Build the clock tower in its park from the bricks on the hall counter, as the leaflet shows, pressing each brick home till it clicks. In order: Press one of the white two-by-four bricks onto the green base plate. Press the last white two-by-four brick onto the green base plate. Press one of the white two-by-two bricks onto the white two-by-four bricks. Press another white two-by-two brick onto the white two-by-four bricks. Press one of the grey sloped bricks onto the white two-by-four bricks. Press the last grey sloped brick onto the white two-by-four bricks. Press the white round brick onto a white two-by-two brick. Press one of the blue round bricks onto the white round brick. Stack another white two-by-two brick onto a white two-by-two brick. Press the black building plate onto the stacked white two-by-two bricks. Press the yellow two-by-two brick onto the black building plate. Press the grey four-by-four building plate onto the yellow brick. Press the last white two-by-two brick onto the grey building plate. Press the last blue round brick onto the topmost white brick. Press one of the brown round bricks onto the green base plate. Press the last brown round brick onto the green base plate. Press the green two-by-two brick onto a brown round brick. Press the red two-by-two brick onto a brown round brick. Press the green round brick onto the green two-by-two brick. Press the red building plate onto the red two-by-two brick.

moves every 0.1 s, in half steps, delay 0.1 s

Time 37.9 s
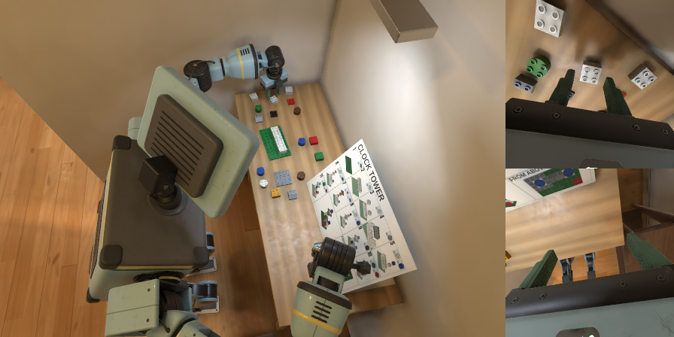C560 R538733295500600501511501401110e500694229 L517771499500600500587500550046e442717478

L503532500
L503528500
L500518500
hold
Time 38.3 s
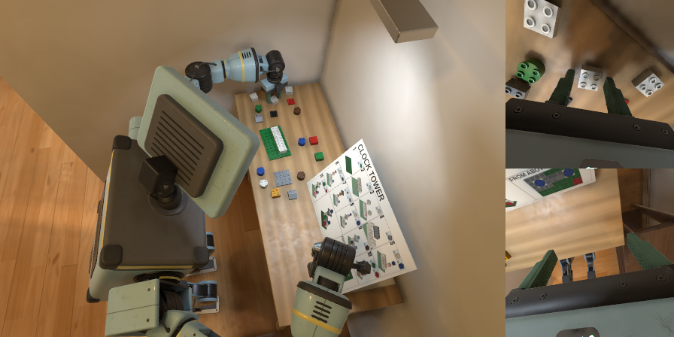C560 R538733295500600501511500401110e500694229 L517778499500600500587500550046e443719478

hold
L500498500500500500460
L500498500500500500460
L500500500500500500460
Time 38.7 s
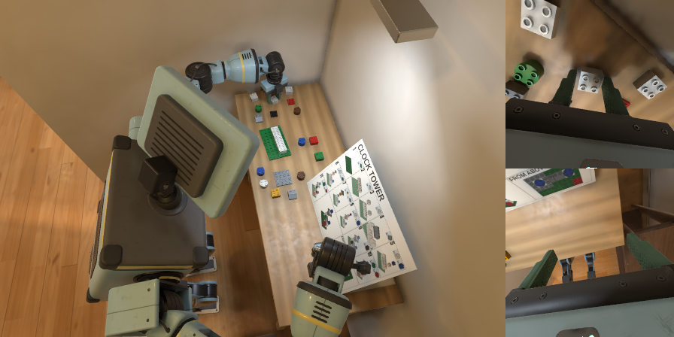C560 R538733295500600501511500401110e500694229 L517778499500600500587500550031e443719478

hold
hold
hold
L500478497500502500500
L500460492
